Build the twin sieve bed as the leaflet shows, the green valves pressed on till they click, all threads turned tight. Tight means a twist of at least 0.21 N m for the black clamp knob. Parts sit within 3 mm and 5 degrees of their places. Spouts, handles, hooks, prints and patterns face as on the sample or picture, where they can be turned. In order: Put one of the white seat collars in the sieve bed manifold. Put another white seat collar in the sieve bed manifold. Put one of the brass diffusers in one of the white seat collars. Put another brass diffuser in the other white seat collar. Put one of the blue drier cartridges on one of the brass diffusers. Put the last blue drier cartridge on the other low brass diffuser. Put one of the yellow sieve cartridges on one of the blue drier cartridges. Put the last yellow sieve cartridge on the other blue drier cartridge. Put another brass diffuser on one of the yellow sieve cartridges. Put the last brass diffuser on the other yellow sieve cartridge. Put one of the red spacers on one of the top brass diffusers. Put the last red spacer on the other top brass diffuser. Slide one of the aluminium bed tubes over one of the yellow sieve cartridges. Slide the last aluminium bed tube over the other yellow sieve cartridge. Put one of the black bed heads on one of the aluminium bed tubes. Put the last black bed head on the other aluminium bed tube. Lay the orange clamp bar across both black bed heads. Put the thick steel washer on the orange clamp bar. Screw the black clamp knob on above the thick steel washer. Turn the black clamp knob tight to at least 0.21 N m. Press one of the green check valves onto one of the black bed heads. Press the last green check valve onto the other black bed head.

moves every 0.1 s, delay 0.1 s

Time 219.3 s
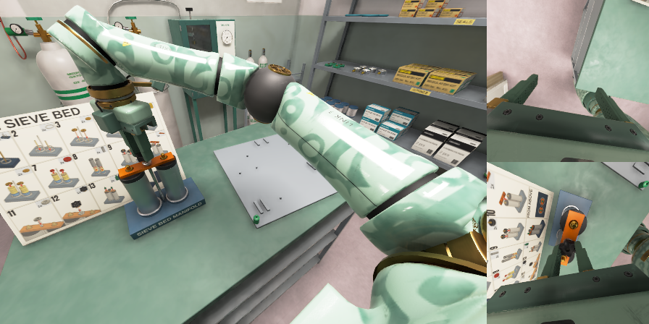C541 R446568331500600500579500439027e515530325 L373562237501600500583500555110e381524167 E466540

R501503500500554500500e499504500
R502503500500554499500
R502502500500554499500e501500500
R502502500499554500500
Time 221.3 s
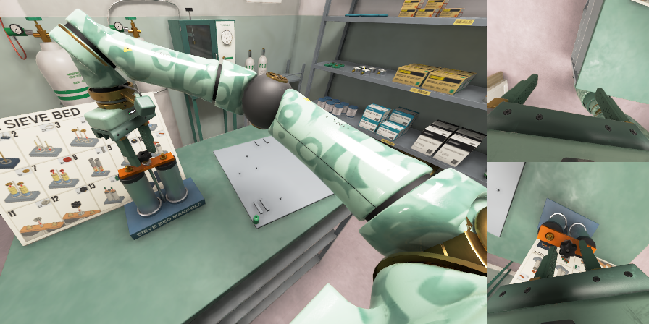C541 R446569331501600500488500401043e515532325 L373562237500600500583500555110e381524167 E466540

R500499500500444500500
R500499499500444500500
R500499500500445500500
R501499500500445500500
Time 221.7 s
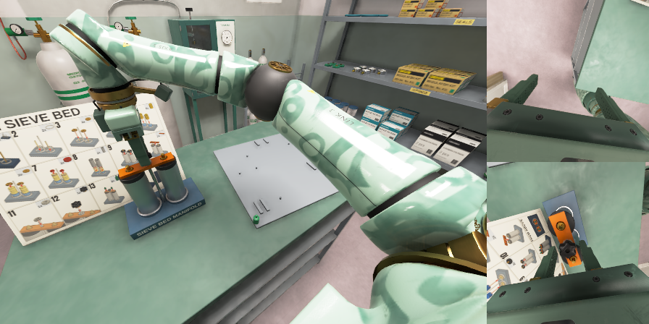C541 R446569331501600500563500423043e516528325 L373562237500600500583500555110e381524167 E466540

R500499500499445500500
R500499499499444500500
R500499499500444501500
R501499499500444501500
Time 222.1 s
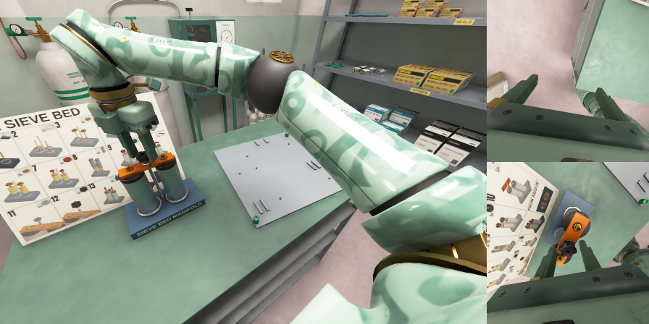C541 R446569331501600500600499492043e516524324 L373562237500600500583500555110e381524167 E466540

R501499500500445500500
R501499500500445500500
R500500500500444500500
R500499500500444500500
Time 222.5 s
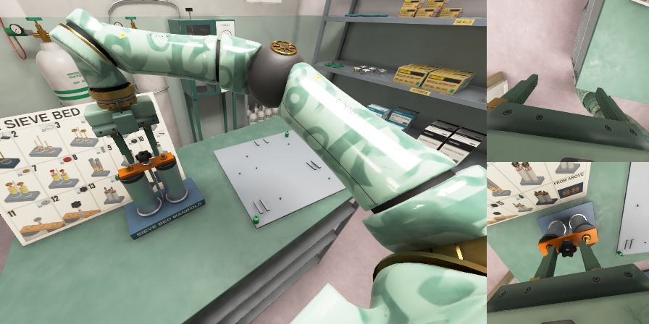C541 R446569331501600500575499566043e517521323 L373562237500600500583500555110e381524167 E466540

R500499500500444500500
R501499499500444501500e501499501
R501499499500444501500
R501500500500445500500
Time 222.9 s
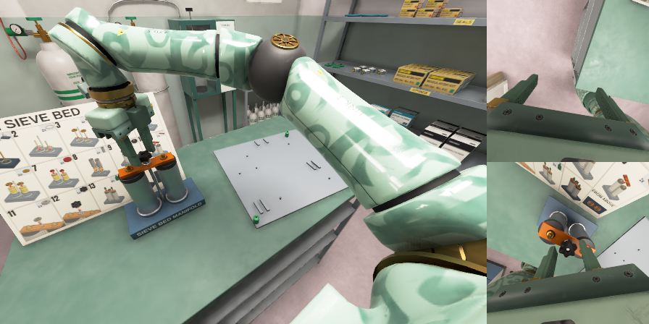C541 R446568331501600500504500600043e517520323 L373562237500600500583500555110e381524167 E466540

R500499500500445500500
R500499499500444500500
R500499500500444500500
R501499500500445500500
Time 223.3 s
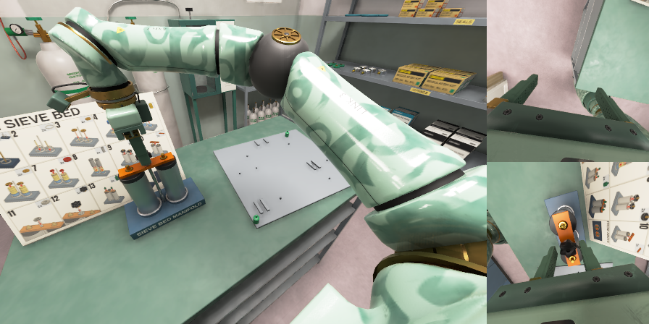C541 R446568331501600500431500572043e517517322 L373562237500600500583500555110e381524167 E466540

R501500500500444500500
R501499500500456500500
R500499499500478500500
R500499499
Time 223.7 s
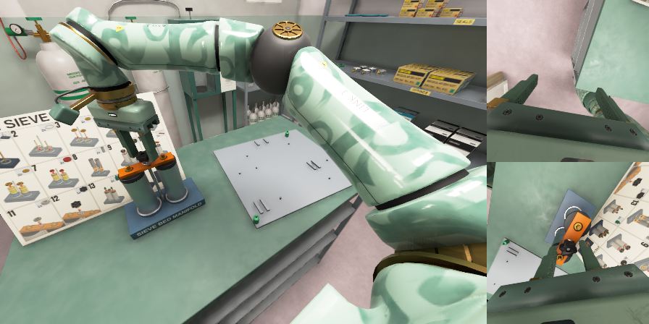C541 R446568331501600500402500521043e517516322 L373562237500600500583500555110e381524167 E466540

hold
R501500500500500500460
R500500500500500500460
R500499500500500500465
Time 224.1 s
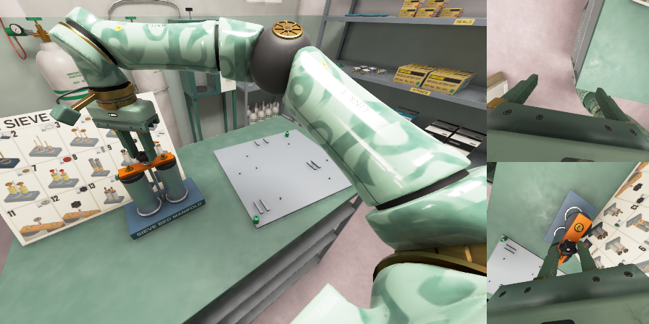C541 R446568331501600500402501520027e517516322 L373562237501600500583500555110e381524167 E466540

hold
R501499500500513500500
R501499500500534500500
R501499500500550500500
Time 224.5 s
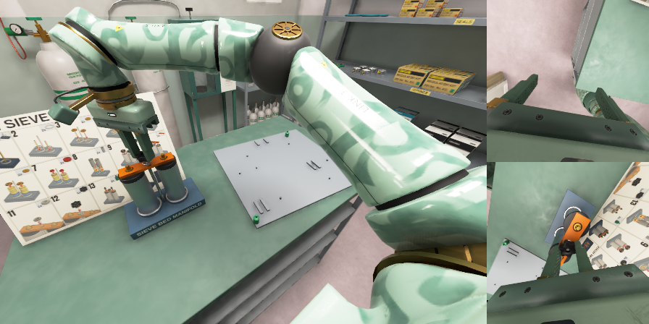C541 R446568331501600500409500541027e517516322 L373562237501600500583500555110e381524167 E466540

R501499500500555500500
R501499500500556500500
R501499500500556500500e499507502 Le500500499
R501499500500556500500
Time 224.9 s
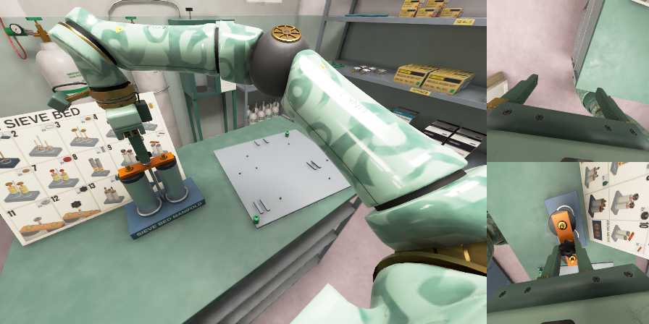C541 R446568331501600500465500594027e517518323 L373562237500600500583500555110e381524167 E466540

R501499500500557500500
R501499500500557500500
R501499500500556500500
R501499500500556500500
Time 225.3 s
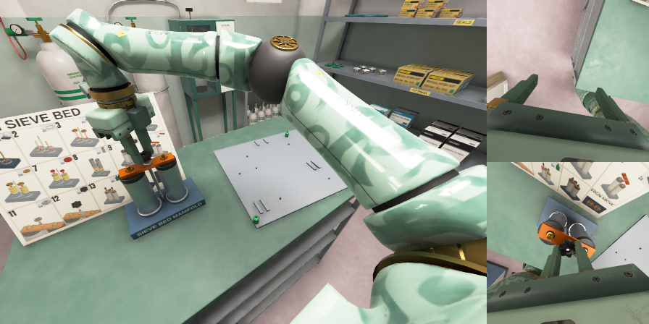C541 R446569331501600500544500590027e517520323 L373563237501600500583500555110e381524167 E466540

R501499500500556500500
R501499500500556500500
R501499500500556500500
R501499500500557500500e499508502
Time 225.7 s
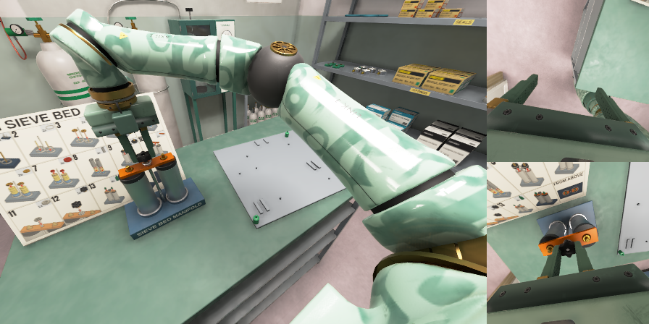C541 R446569331501600500595499530027e517522324 L373563237501600500583500555110e381524167 E466540

R501499500500556500500
R501499500500556500500
R501499500500556500500
R501499500500557500500
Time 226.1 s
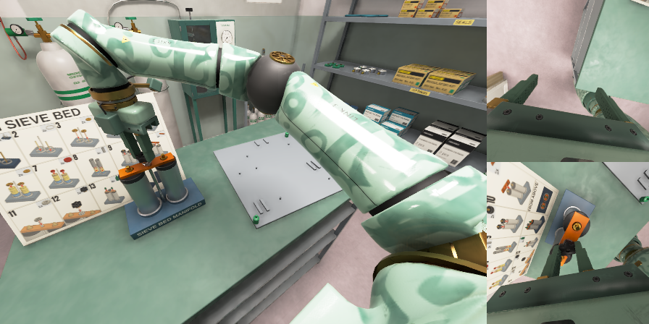C541 R446569331501600500587499451027e516526325 L373563237501600500583500555110e381524168 E466540

R501499500500556500500
R501499500500556499500e497509500
R501499500500556499500
R501499500500556500500
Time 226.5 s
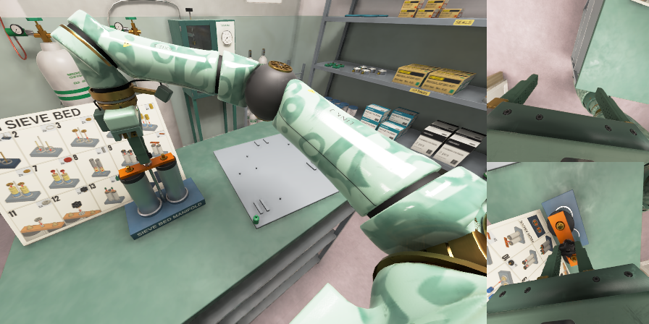C541 R446569331501600500525500403027e516530325 L373563237501600500583500555110e381524168 E466540

R501499500500556500500
R501499500500556499500
R501499500500556499500
R501499500500544499500e496511499
